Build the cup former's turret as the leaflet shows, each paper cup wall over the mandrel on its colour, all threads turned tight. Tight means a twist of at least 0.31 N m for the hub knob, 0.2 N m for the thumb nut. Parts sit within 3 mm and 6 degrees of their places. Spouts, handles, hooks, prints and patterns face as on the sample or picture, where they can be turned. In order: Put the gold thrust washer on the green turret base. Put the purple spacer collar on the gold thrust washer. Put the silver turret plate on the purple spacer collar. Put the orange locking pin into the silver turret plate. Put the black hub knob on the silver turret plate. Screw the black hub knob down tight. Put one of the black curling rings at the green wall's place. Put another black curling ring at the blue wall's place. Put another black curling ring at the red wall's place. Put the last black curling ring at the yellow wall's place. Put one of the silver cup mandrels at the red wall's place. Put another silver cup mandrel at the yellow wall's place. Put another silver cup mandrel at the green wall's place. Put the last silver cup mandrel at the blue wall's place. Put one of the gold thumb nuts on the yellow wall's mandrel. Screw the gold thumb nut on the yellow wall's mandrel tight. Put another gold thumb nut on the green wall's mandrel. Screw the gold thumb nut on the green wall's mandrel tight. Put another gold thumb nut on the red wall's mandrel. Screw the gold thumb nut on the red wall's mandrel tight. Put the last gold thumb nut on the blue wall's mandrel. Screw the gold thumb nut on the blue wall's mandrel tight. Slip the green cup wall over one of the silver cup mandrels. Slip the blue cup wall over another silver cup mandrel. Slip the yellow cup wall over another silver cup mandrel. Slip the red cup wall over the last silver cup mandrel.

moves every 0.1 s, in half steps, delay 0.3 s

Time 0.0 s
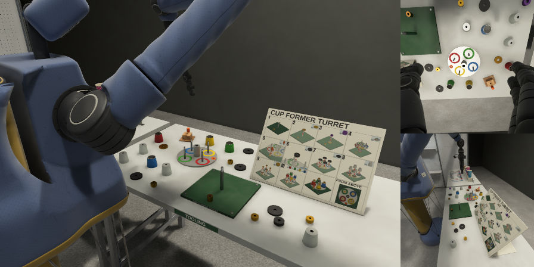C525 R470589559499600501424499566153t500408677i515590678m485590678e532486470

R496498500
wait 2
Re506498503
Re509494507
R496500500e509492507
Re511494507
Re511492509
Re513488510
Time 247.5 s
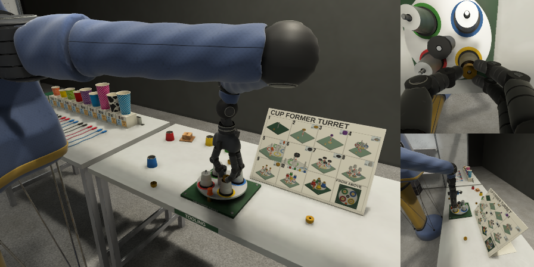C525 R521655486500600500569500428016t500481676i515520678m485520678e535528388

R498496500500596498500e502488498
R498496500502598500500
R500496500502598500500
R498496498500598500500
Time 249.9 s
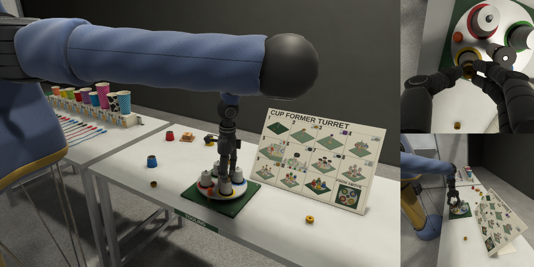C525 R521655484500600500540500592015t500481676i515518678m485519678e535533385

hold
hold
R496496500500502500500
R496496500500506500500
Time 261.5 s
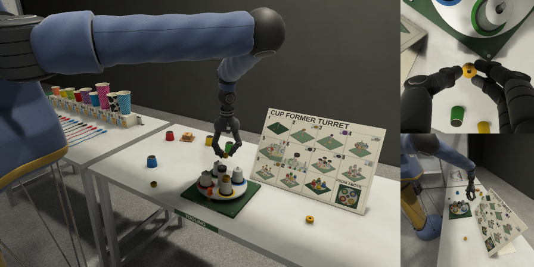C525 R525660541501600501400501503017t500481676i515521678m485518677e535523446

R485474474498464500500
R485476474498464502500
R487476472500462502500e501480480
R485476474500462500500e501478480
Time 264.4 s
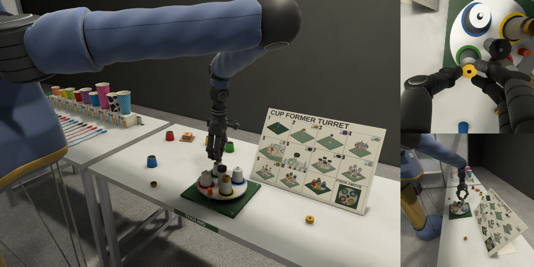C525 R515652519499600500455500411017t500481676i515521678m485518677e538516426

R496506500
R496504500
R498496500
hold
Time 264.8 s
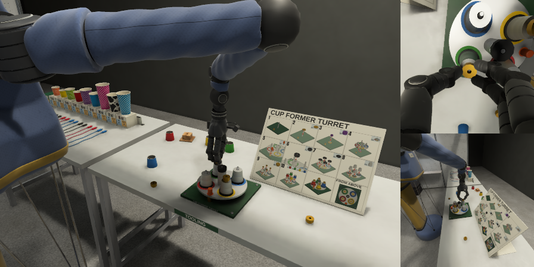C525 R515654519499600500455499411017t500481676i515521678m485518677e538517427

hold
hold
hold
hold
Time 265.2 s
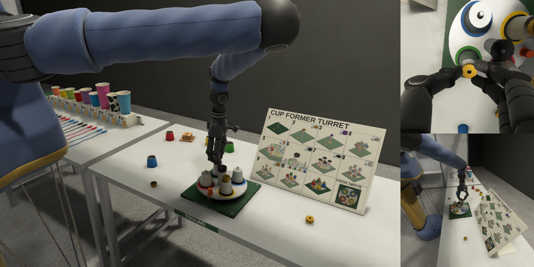C525 R515654519499600500455500411017t500481676i515521677m485518677e538517427

R496498500500504500500i500490497m500493498
R496498500500512500500t500510496i500489497
R498496500498544500500t500511496
R500496500498578498500
R500498500500594498500e500516496
R500498500500598498500
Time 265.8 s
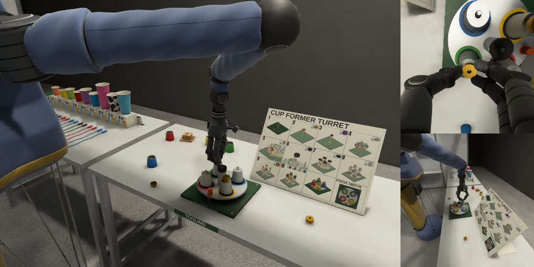C525 R515654519499600500448499415017t500480676i515521678m485518677e538517427

R498498498500598500500
R498498498500598500500e501514490
R498498498500598500500
R498498498500598498500
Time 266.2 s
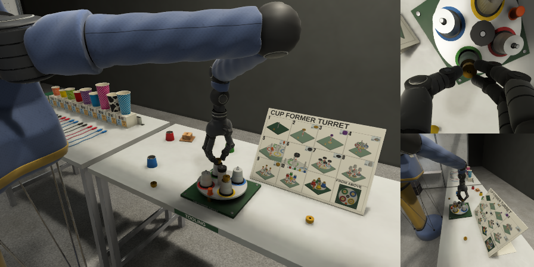C525 R516654519500600499406500467017t500481676i515521678m485518677e538520426

R498498498498598498500
R498498498500598500500e499514494
R498498498500598500500
R498498498500598500500
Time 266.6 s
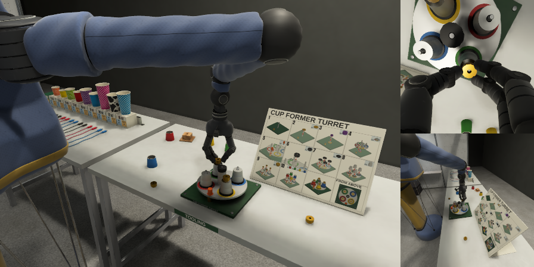C525 R516654518500600500407500538017t500481676i515521678m485518677e538523423

R496498498498598500500e501516494
R496498500500598498500
R496498500500598498500e501510494
R496498500500600498500
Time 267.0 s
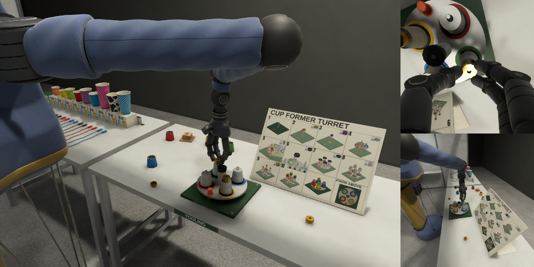C525 R516654517499600500455500589017t500481677i515521678m485518677e538526421

R496498500498598500500
R494498499500598500500e500514496
R494498499500596500500
R494498499500596498500
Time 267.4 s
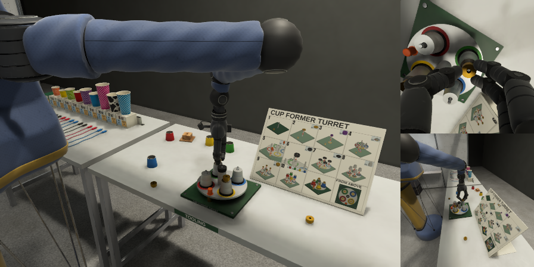C525 R515654517500600500526500597017t500480677i515520678m485517677e538528421

R496498500500576500500
R496498498500536500500
hold
hold
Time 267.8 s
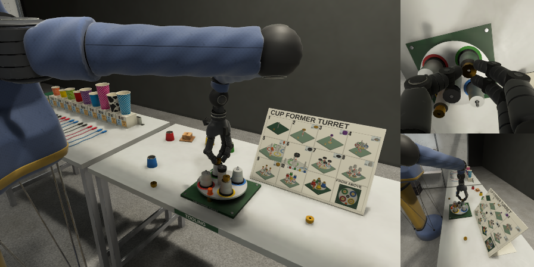C525 R515654517500600500582500557016t500480677i515520678m485517677e538531420

Rt500508497i500492497m500496498
R496498500500496500500t500503499i500497499m500498499e500496502
R496496501500488498500t500499500i500501500m500501500
R496496501500476498500t500498500i500502500m500502500
R496496500500448500500t500497500i500503500m500503500
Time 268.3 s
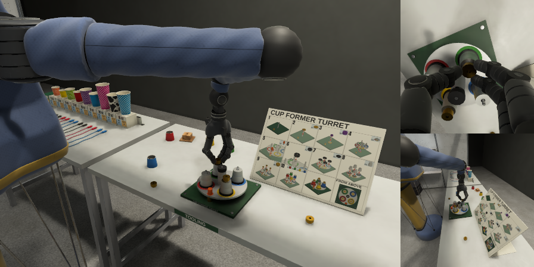C525 R515654517499600500586500550017t500480677i515521678m485518677e538532419

R498494500500420500500t500496500i500504500m500504500e501492506
R500496500500404500500t500494500i500505500m500507501
R498496500500402500500t500496500i500503500m500507501
R500496498500402500500i500501500e502488502
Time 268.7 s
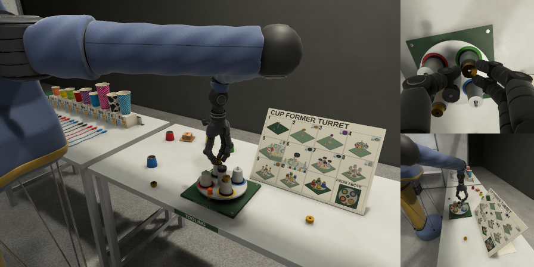C525 R515654517500600500569500572023t500477677i515524678m485520677e538531420

R500498498500404500500i500499500m500502500
R500496500500404500500m500499500
R500498498498404500500m500499500e501492504
R500496500500402500500
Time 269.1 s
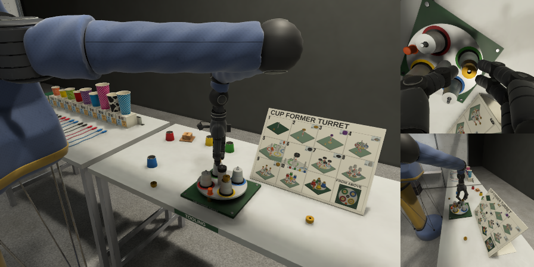C525 R515654517500600500504500600032t500472677i515527678m485527678e538529420

R500496504500402500500e499488510
R498498502500404500500
R498496504500404500500
R498496500500404500500e499488506
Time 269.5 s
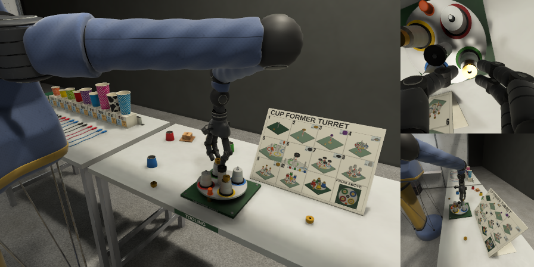C525 R516654517500600500438500578031t500472677i515526678m485526678e538526421

R498498502500404500500
R498496504500404500500
R498496504500402500500e499486512
R498496502500400500500
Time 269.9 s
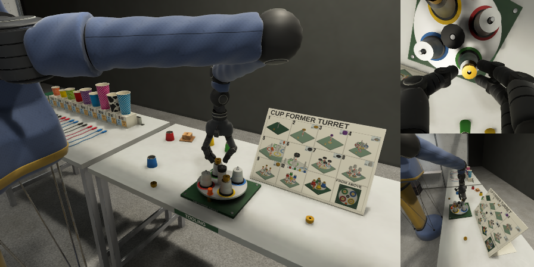C525 R516654517500600500402500519031t500472677i515526678m485526678e538524423

R496496501500400500500
R494496501500400500500e499492506
R494496501500400500500
R494498501500398500500e499484508
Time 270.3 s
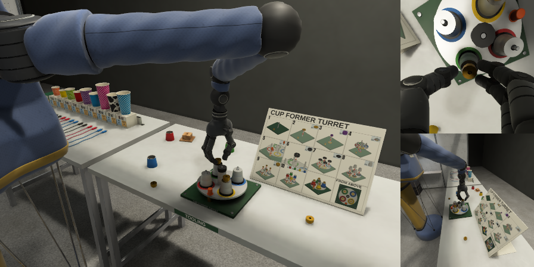C525 R516654518500600499414500449031t500472677i515526678m485526678e538520425

R494498501500398500500
R496496500500400500500e499484506
R494498497500400500500
R494498497500400500500e497486510
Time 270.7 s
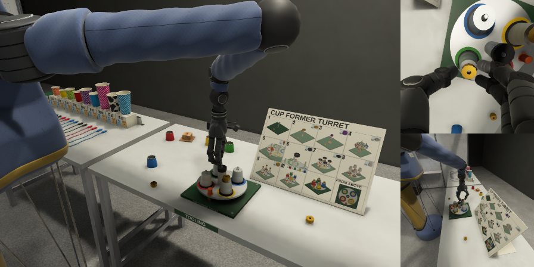C525 R515654519500600500471500404031t500472677i515526678m485526678e538517427

R494498499500398500500
R496496500500398500500
R496496498500398502500e497482512
R495498495500400502500
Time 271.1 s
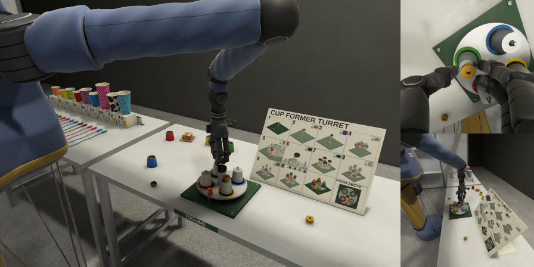C525 R515654518501600500543500410031t500472677i515526678m485526678e537514429

R497498496500400500500
R497498496500400500500
R496498498500422500500e497486512
R496498500500462500500
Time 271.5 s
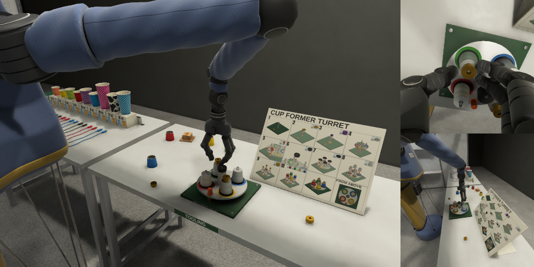C525 R514654518500600500593500464031t500472677i515526678m485526678e537510430

hold
R498496500
hold
Rt500506500i500495500m500495500
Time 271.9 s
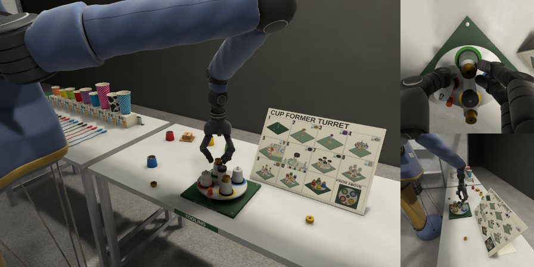C525 R514655518500600500600500508031t500472677i515526678m485526678e536507432

R496496500500502500500e503518492
Rt500506500i500495500m500495500e506526487
R498498500500504500500t500506500i500495500m500495500e506528487
R498498500500510500500t500501500i500499500m500495500e503530490
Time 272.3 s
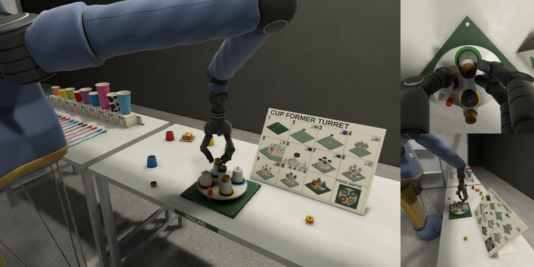C525 R514654518500600500600500508026t500475677i515524678m485524678e536507432

R496498500500518500500t500503499i500499500m500499500e504538486
R496498500500538498500t500508497i500496498m500496498
R498498502500570498500t500512495i500492497m500493497
R498498502500590500500t500513495i500491497m500491497
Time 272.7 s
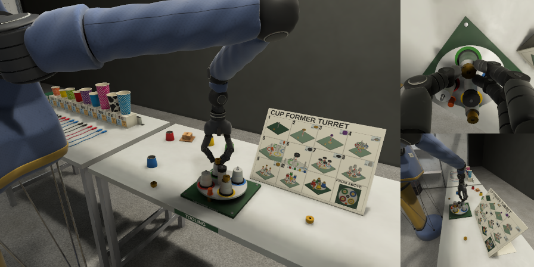C525 R514654518500600500600500502020t500478678i515521678m485520679e537511429

R500496502500596500500m500491497
R502498502500598498500
R502496502500598498500
R500498502500598498500e500518496
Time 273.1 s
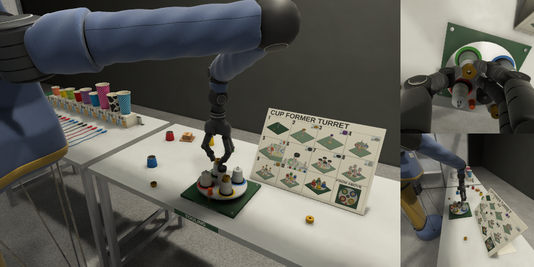C525 R514654518500600500588500452017t500480677i515520678m485519678e538517427

R502498500500598500500
R502496500500598500500e501516494
R502498498500598498500
R502498498500598498500e501512494
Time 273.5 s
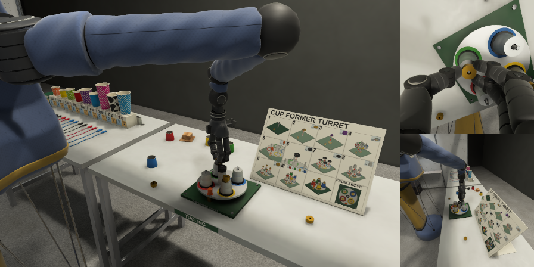C525 R515655519500600499534499406017t500480676i515520678m485519678e538521426

R500496498500598498500
R500496496500594498500e501502494
R500498496500592498500
R500498496500590500500
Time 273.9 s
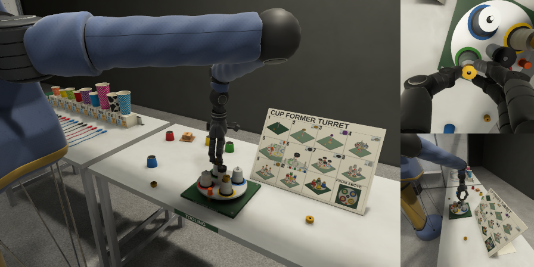C525 R515654518500600500463500407017t500480676i515520678m485520678e538524424

R500496496500594500500
R499496496500596498500
R499498496500598498500
R497498496500598500500
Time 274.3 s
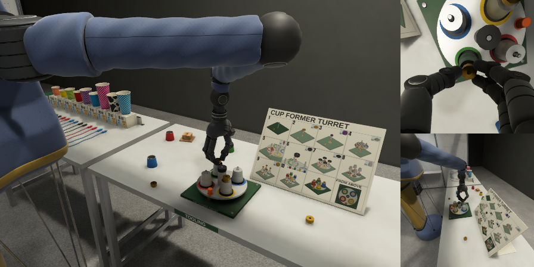C525 R516655518500600500413500451017t500481676i515520678m485520678e538525423

R497498494500598500500
R497498496500598498500e502494502
R495498495498598498500
R494496497500598500500
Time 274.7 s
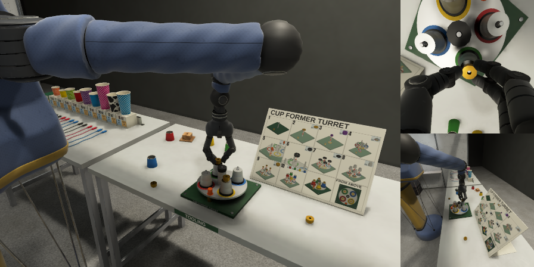C525 R516655517500600500402500521017t500481676i515520678m485520678e538529421

R494498497500598500500
R494498497500596500500
R494498497500596500500e500506502
R494496499500598498500
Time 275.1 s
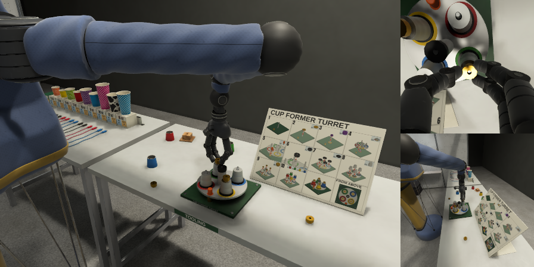C525 R516655517500600500441500581017t500481676i515520678m485520678e538530420

R492496499500600498500
R494498499500598500500e500510500
R494498501500598500500
R494496501500594500500
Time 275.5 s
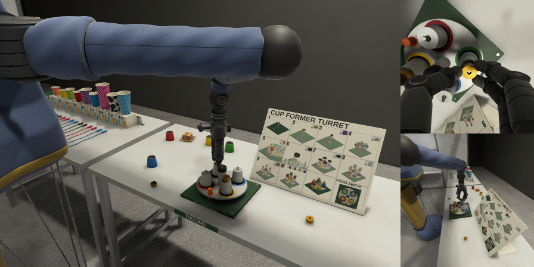C525 R515655517501600500508500600017t500481676i515520678m485520678e538532420

R496498501500588500500
R496498501500566500500
R496498501500532500500
hold
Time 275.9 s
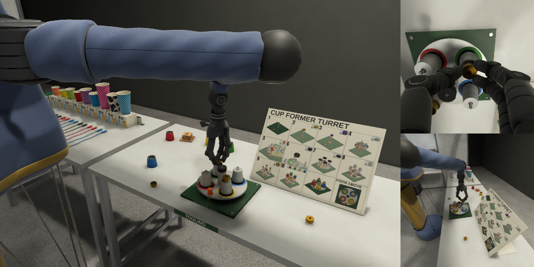C525 R514655517500600500571500570017t500481676i515520678m485520678e538534419

hold
R496496500500498500500t500509497i500493498m500492497
R496496500500494500500t500503499i500497499m500497499
R498494500500488500500t500499500i500501500m500501500
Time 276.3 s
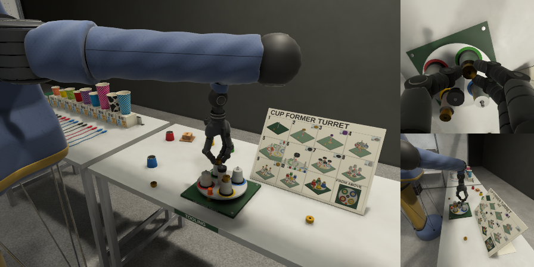C525 R514655517500600500585500553017t500481676i515520678m485520678e538536419

R498492500500478500500t500498500i500502500m500502500
R498492500500448500500t500497500i500503500m500503500
R498492498500420500500t500497500i500504500m500504500e500492498
R500494498500406500500t500494500m500505500e500488500
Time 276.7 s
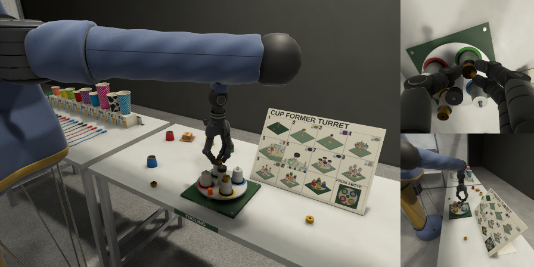C525 R514654517500600500581500559020t500479677i515522678m485521678e538536419

R500496498500404500500
R500498498500404500500t500497500m500502500
R500500498500404500500e500494500
R500496500500404500500
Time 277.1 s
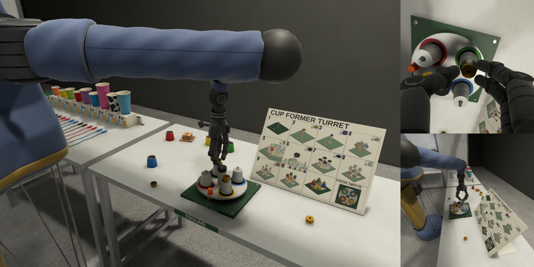C525 R515654517500600500535500594029t500474677i515525678m485525678e538534419

R500496502500404500500
R500496502500404500500e501490508
R500496502500404500500
R498496500500404500500
